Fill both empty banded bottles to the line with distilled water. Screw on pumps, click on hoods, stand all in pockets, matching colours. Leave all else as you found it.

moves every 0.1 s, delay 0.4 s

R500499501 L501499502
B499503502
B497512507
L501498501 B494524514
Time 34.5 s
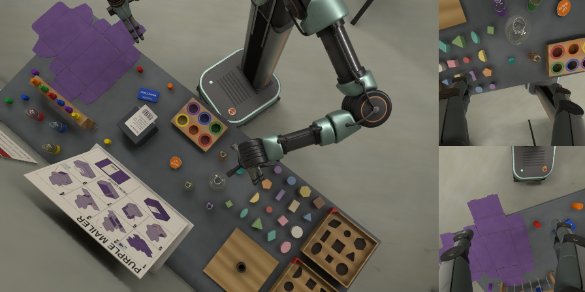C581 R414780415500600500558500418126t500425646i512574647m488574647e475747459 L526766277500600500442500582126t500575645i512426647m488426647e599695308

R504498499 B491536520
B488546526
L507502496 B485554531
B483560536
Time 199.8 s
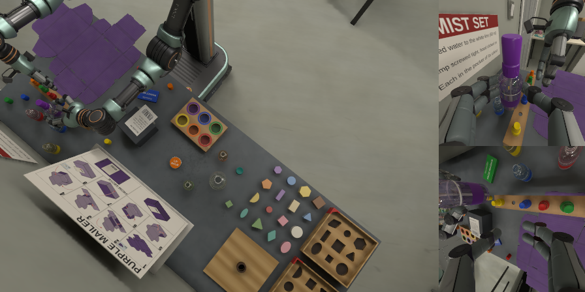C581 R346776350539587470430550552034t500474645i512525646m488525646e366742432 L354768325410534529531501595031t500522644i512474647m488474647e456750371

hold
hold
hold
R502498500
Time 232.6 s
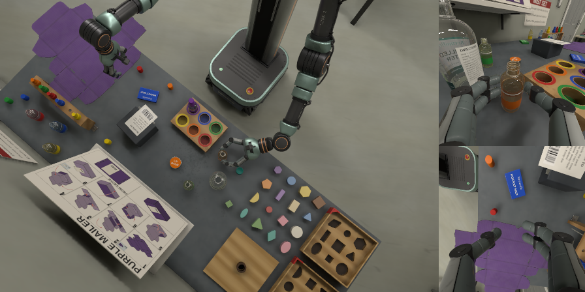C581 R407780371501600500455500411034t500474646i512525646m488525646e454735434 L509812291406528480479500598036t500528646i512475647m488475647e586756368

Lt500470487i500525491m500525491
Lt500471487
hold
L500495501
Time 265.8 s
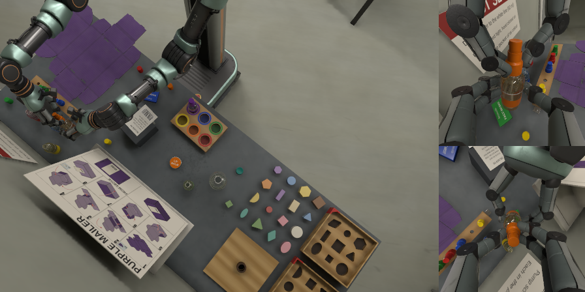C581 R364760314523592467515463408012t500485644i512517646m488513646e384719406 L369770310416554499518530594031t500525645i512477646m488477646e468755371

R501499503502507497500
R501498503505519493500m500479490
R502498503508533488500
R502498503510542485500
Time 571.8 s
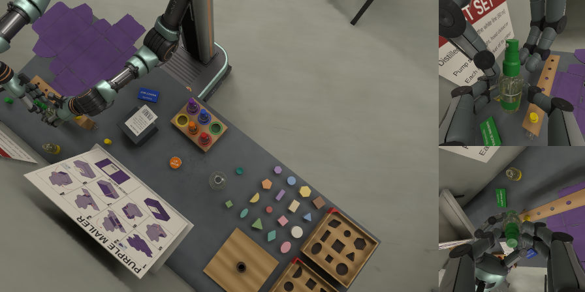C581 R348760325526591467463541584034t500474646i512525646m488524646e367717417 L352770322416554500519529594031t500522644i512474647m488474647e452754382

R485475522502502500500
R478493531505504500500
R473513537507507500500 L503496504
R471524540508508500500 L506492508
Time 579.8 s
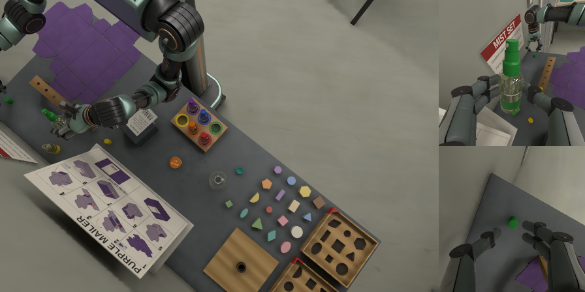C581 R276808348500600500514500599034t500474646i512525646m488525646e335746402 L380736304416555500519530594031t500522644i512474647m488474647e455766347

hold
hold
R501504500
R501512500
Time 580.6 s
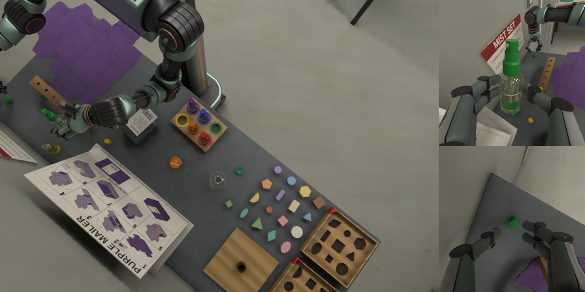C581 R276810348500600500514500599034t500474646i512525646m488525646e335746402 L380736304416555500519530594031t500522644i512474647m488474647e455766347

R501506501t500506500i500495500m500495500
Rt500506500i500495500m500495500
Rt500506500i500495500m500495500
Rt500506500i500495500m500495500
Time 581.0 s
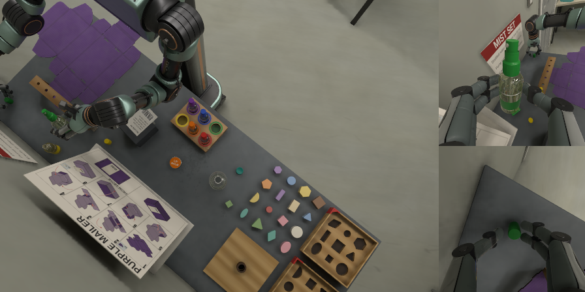C581 R276819348500600500514500599026t500478646i512522646m488521647e335745400 L380737304416555500519530594031t500522644i512474647m488474647e455766347

Rt500501500i500495500m500498500
Rt500511495i500492497m500492497
Rt500523488i500484493m500483493
Rt500531481i500477488m500477488
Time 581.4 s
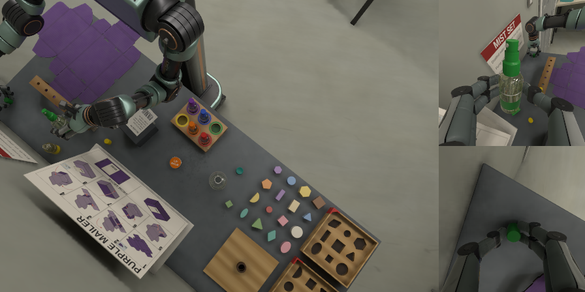C581 R276820348500600500514500599015t500484646i512517647m488516647e335744399 L380736304416555500519530594031t500522644i512474647m488474647e455766347

Rt500529483m500478490
Ri500475488
hold
hold
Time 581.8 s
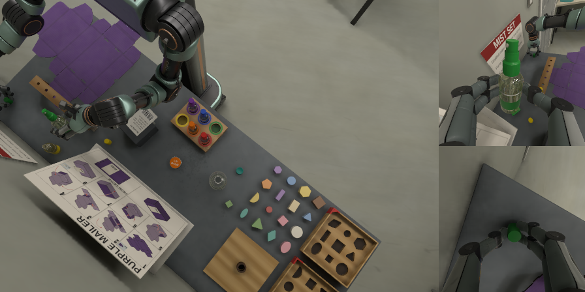C581 R276820348500600500514500599010t500487644i512516647m488513646e335744399 L380737304416555500519530594031t500522644i512474647m488474647e455766347

hold
hold
hold
hold
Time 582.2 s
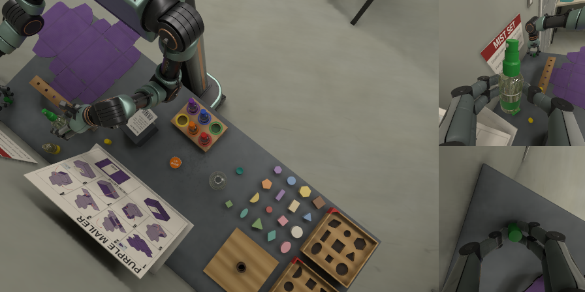C581 R276820348500600500514500599009t500488644i512516646m488513646e335744399 L380736304416555500519530594031t500522644i512474647m488474647e455766347

hold
hold
hold
hold
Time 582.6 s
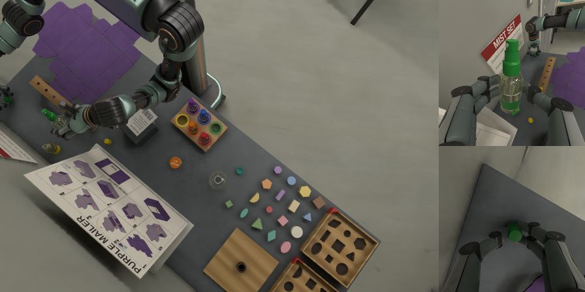C581 R276820348500600500514500599009t500488644i512516646m488513646e335744399 L380736304416555500519530594031t500522644i512474647m488474647e455766347

hold
hold
hold
Rt500527485i500474487
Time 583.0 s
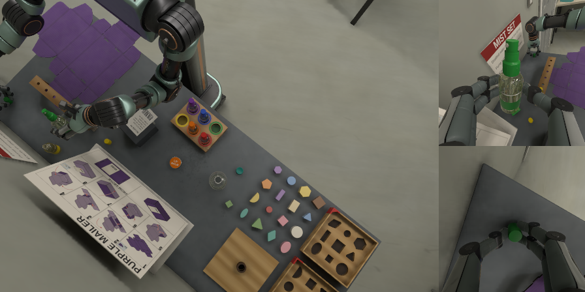C581 R276820348500600500514500599009t500488644i512516646m488513646e335744399 L380736304416555500519530594031t500522644i512474647m488474647e455766347

hold
hold
hold
hold
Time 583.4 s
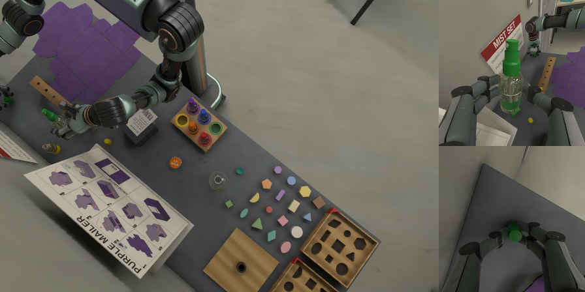C581 R276820348500600500514500599009t500488644i512516646m488513646e335744399 L380736304416555500519530594031t500522644i512474647m488474647e455766347

hold
hold
hold
hold
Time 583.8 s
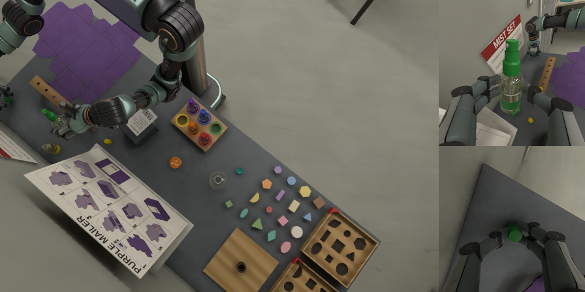C581 R276820348500600500514500599009t500488644i512516646m488513646e335744399 L380736304416555500519530594031t500522644i512474647m488474647e455766347

hold
hold
hold
hold
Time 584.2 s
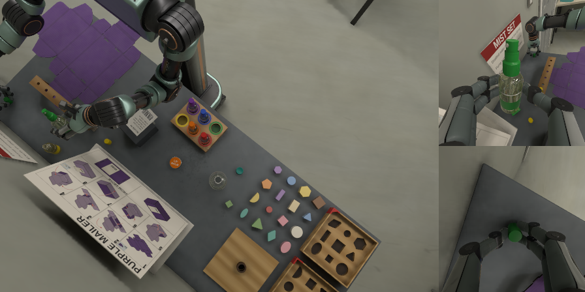C581 R276820348500600500514500599009t500488644i512516646m488513646e335744399 L380736304416555500519530594031t500522644i512474647m488474647e455766347

hold
hold
hold
hold
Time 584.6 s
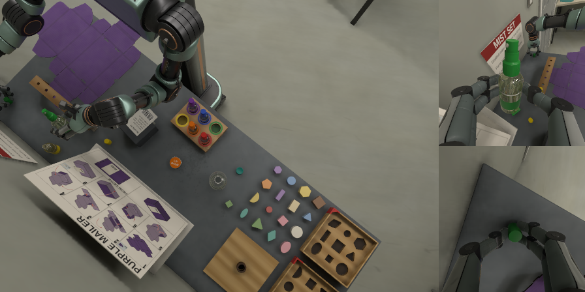C581 R276820348500600500514500599009t500488644i512516646m488513646e335744399 L380736304416555500519530594031t500522644i512474647m488474647e455766347

hold
hold
hold
hold
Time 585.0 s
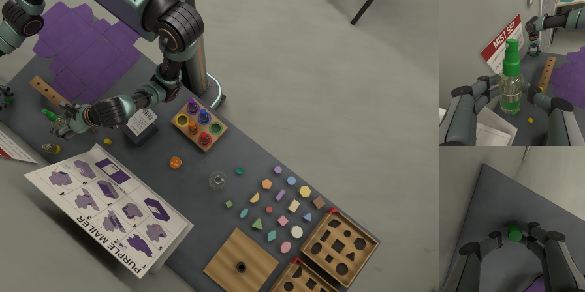C581 R276820348500600500514500599009t500488644i512516646m488513646e335744399 L380736304416555500519530594031t500522644i512474647m488474647e455766347

hold
hold
Ri500473486
hold
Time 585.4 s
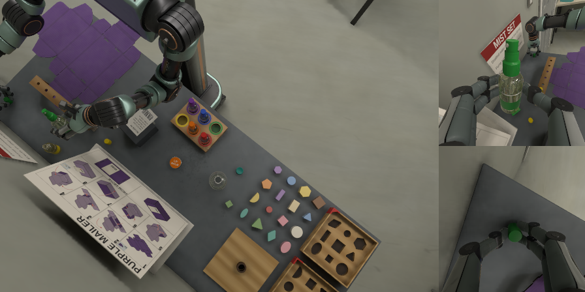C581 R276820348500600500514500599009t500488644i512516646m488513646e335744399 L380736304416555500519530594031t500522644i512474647m488474647e455766347

hold
hold
hold
hold
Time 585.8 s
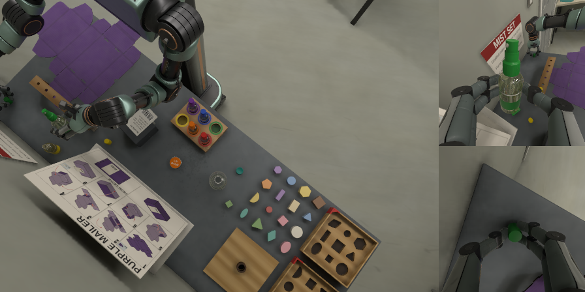C581 R276820348500600500514500599009t500488644i512516646m488513646e335744399 L380736304416555500519530594031t500522644i512474647m488474647e455766347

hold
hold
hold
hold
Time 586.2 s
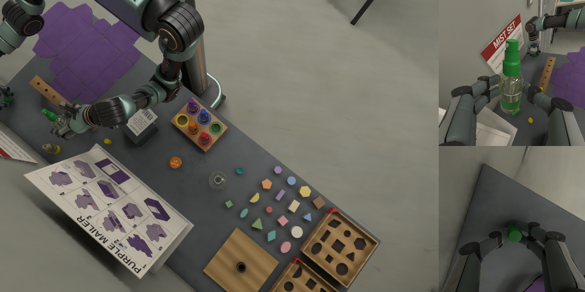C581 R276820348500600500514500599009t500488644i512516646m488513646e335744399 L380736304416555500519530594031t500522644i512474647m488474647e455766347

hold
hold
R501492501 L502499500499500501500
R501485501500499499500t500526486 L503498499499500502500
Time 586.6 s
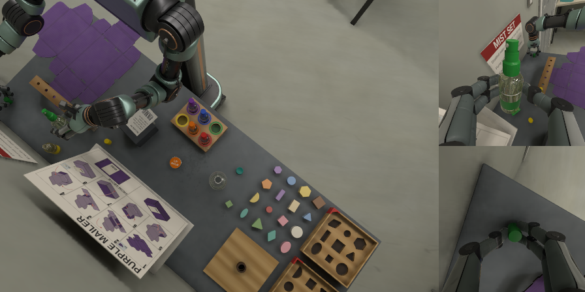C581 R276820348500600500514500599009t500488644i512516646m488513646e335744399 L380736304416555500519530594031t500522644i512474647m488474647e455766347

R502473500499499499500
R504462499498498500500
R510454496495494499500
R516451492491490498500 L501499501499500500500
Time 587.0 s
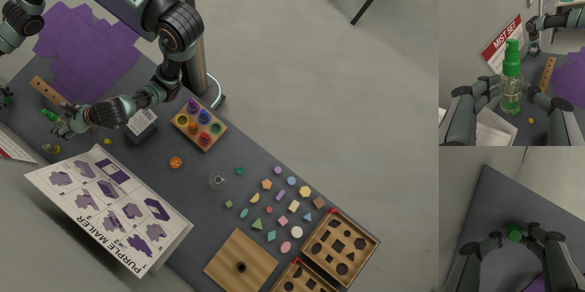C581 R276818348500600500514500599010t500488644i512516646m488513646e335745400 L380736304416554499519531593031t500522644i512474647m488474647e456767347

R519450488489488498500
R519450485488488499500
R519449484487488499500
R520449484487488500500
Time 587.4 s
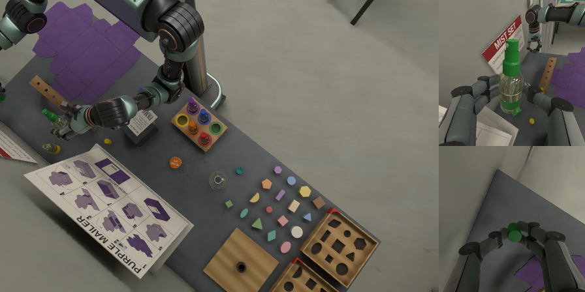C581 R279801346502600493506507600010t500487645i512515646m488513646e336748405 L380736304415553499519531593031t500522644i512474647m488474647e457767347

R520450485487489500500
R521449486486489501500
R521449487486489501500 L502499501
R522451489486489501500
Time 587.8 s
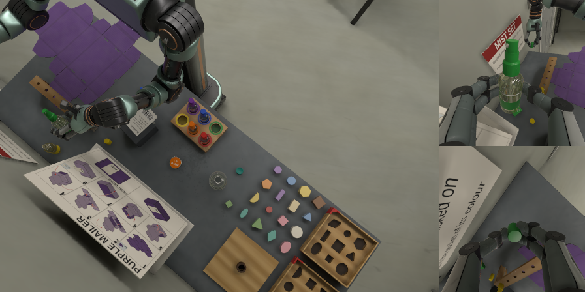C581 R287780339505597476489524596010t500487645i512515646m488513646e335749408 L380736304415553499519531593031t500522644i512474647m488474647e456767347

R521455490487490501500
R519459491489491501500
R514471494492494501500
R510481496495496501500
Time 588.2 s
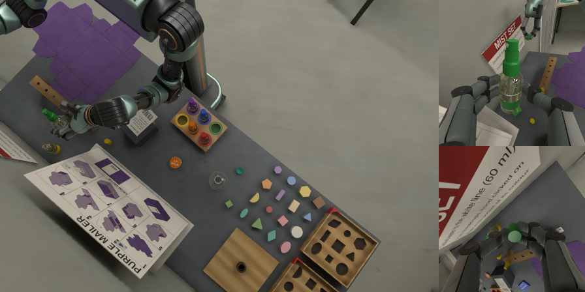C581 R295760333508591459475542587010t500487645i512515646m488513646e333748410 L381736304415553499518531593031t500522644i512474647m488474647e457767347

R506490499497498500500
hold
hold
hold
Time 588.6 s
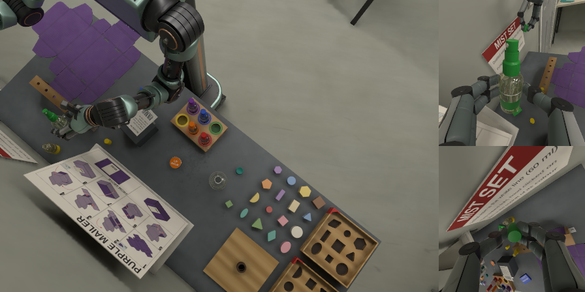C581 R301747330511585449466551579010t500487645i512515646m488513646e332747410 L381736304415553499518531593031t500522644i512474647m488474647e457767347

hold
R501499500
hold
hold
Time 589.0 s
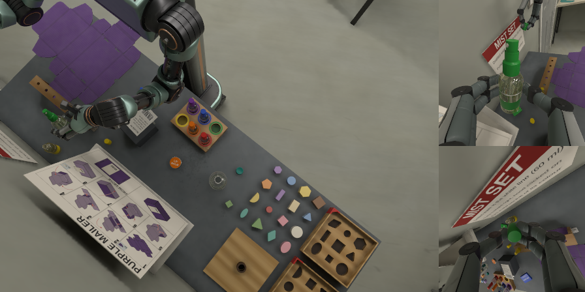C581 R302746330512585448465552578010t500487645i512515646m488513646e332747410 L381736304415553499518531593031t500522644i512474647m488474647e457767347

B496501500
B488504500
B479507500
B470509500
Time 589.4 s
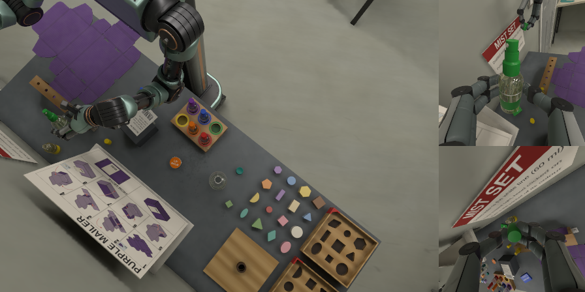C581 R301747330512585448465552578010t500487645i512515646m488513646e332747410 L381736304415553499518531593031t500522644i512474647m488474647e457767347

B463511500
B455513500
B450515500
B444517499
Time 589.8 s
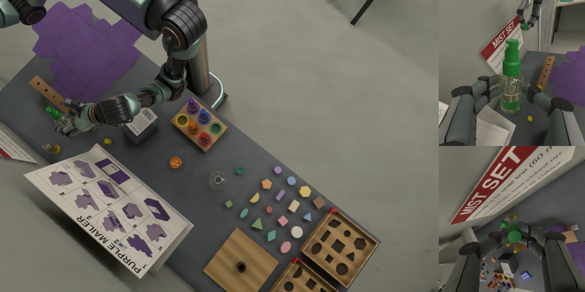C581 R307747334512585448466552578010t500487645i512515646m488513646e338747415 L386736308415553499519531593031t500522644i512474647m488474647e463767351

B440518499
B435519500
B433520500
B429522500
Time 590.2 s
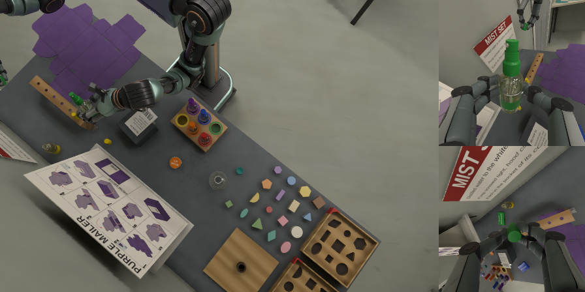C581 R324747346512585448466552578010t500487645i512515646m488513646e355747427 L404736320415553499519531593031t500522644i512474647m488474647e480767363

B429522499
B428521500
B430521500
B432521500
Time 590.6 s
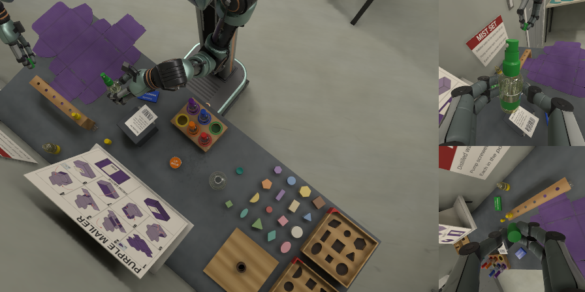C581 R348746363512585448466552578010t500487645i512515646m488513646e379747443 L427736337415553499519532593031t500522644i512474647m488474647e504767380

B433521499
B438518499
B442517500
B448516500
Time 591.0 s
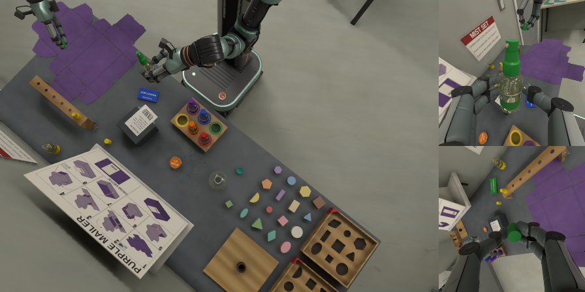C581 R370746379512585448466552578010t500487645i512515646m488513646e397747456 L449736352415553499519531593031t500522644i512474647m488474647e522767393

B454514500
B461511500
B467510500
B475508500
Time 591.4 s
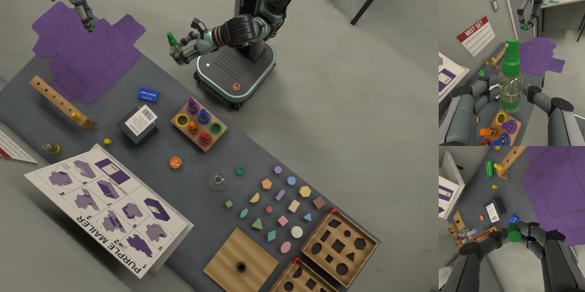C581 R395746396511585448466552578010t500487645i512515646m488513646e425747475 L474736369415553499519532593031t500522644i512474647m488474647e550767412

B483505500
B492502500
hold
hold
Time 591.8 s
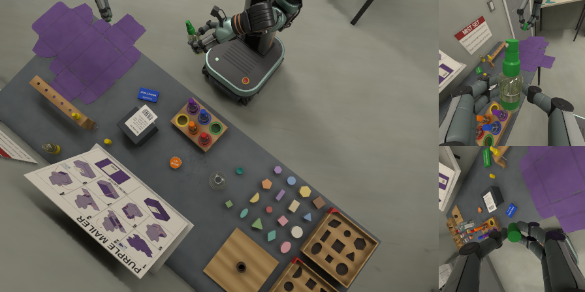C581 R406746404512585448466552578010t500487645i512515646m488513646e437747484 L486736378415553499519531593031t500522644i512474647m488474647e562767420

hold
hold
hold
hold
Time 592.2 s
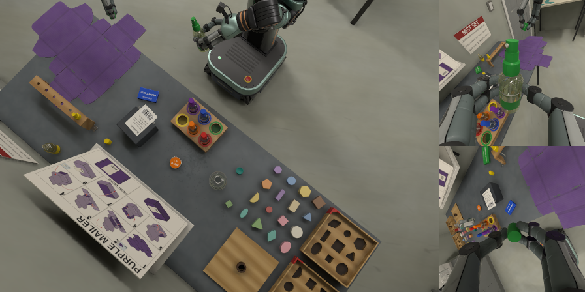C581 R408746405512585448466552578010t500487645i512515646m488513646e439747485 L487736379415553499519531593031t500522644i512474647m488474647e563767422

hold
hold
Ri500473486
hold
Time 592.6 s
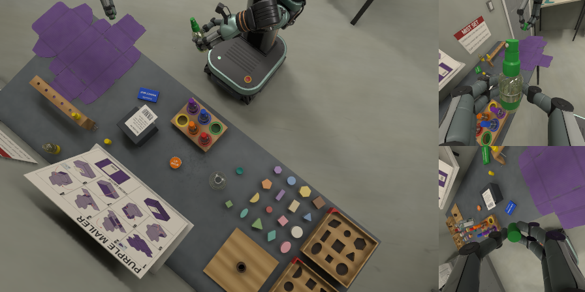C581 R408746405512585448466552578010t500487645i512515646m488513646e438747485 L487736379415553499519532593031t500522644i512474647m488474647e563767422

hold
hold
hold
hold
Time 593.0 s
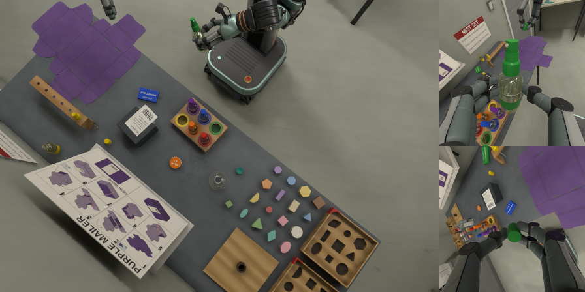C581 R408747405512585448466552578010t500487645i512515646m488513646e439747485 L487736379415553499519531593031t500522644i512474647m488474647e563767422

R503500495 L497503496
R505500489500500499500 L492508491
R509501478500500498500 L484516483
R513502468500500497500 L477523475500501500500
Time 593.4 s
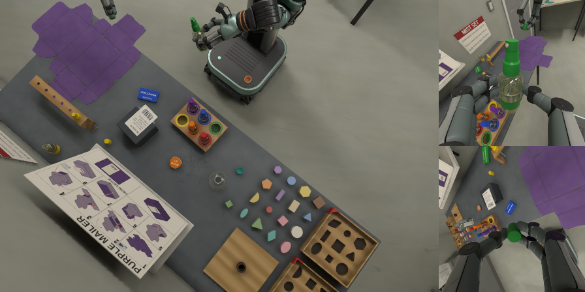C581 R408747405512585448466552578010t500487645i512515646m488513646e439747485 L487736379415553499519531593031t500522644i512474647m488474647e563767422

R518502459500499496500 L471529469
R522502454501499496500 L470532467
R525500453503499496500 L469533467500500501500
R527498455505499496500 L468533467
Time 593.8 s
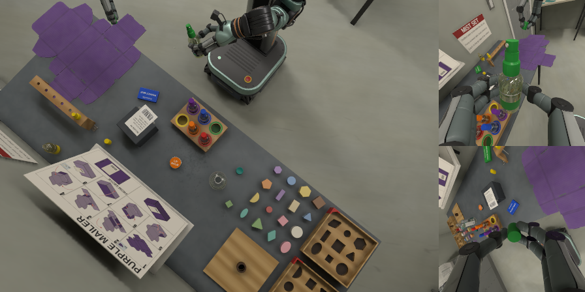C581 R411747397514584448467553578010t500487645i512515646m488513646e442746477 L481743373415553500520531593031t500522644i512474647m488474647e562766420

R528496457506498497500 L468533467
R529496457506498498500 L468531468
R530496457506499498500 L466526470
R530496459506499498500 L467520474500498500500
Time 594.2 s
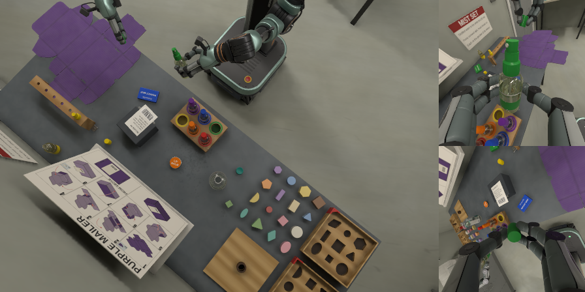C581 R421748378520585452469552580010t500487645i512515646m488513646e451740459 L467756358415553501520531593031t500522644i512474647m488474647e559764413

R528496464506499499500 L473512481
R526496469505499499500 L482506489499499500500
R520497479503500500500 L491500496
R514497489 L498499501
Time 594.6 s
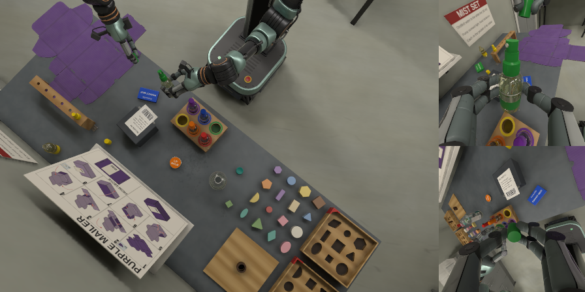C581 R433747361524589461469545583010t500487645i512515646m488513646e458728445 L454768346415553501520530593031t500522644i512474647m488474647e552758405

R507498496500500500500
hold
hold
hold
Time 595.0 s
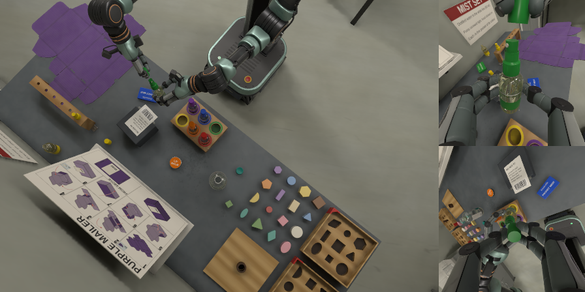C581 R441747351525591466468541586010t500487645i512515646m488513646e462718438 L449770342415553500519531593031t500522644i512474647m488474647e549755402

hold
hold
hold
hold
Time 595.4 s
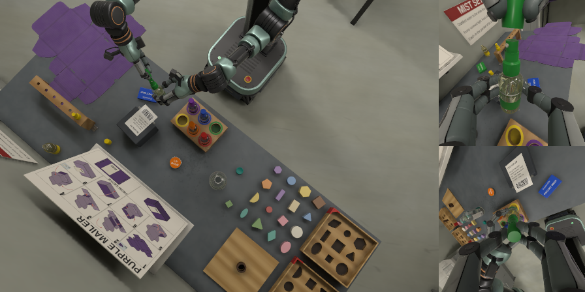C581 R441747350526591466468541586010t500487645i512515646m488513646e462717438 L449770342415553500519531593031t500522644i512474647m488474647e549755403

hold
R500499502
hold
hold
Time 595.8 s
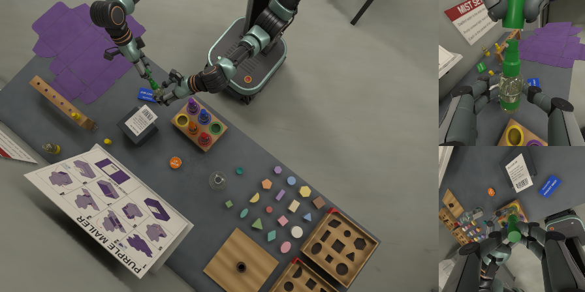C581 R441747350525591466468541586010t500487645i512515646m488513646e462717438 L449770342415553499519531593031t500522644i512474647m488474647e549755403

hold
hold
hold
hold
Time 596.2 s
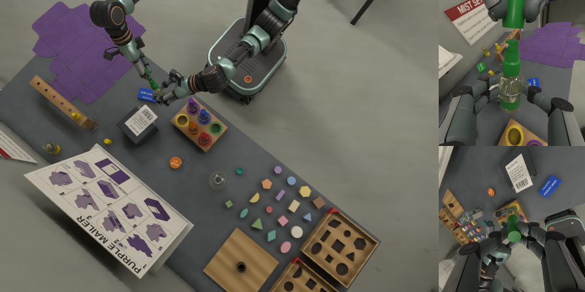C581 R441747350526591466468541586010t500487645i512515646m488513646e462717438 L449770342415553500519531593031t500522644i512474647m488474647e549755403

hold
hold
hold
hold
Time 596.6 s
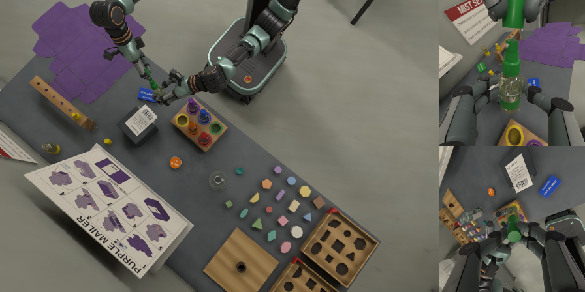C581 R441747350525591466468541586010t500487645i512515646m488513646e462717438 L449770342415553500519531593031t500522644i512474647m488474647e549755403

hold
hold
hold
hold
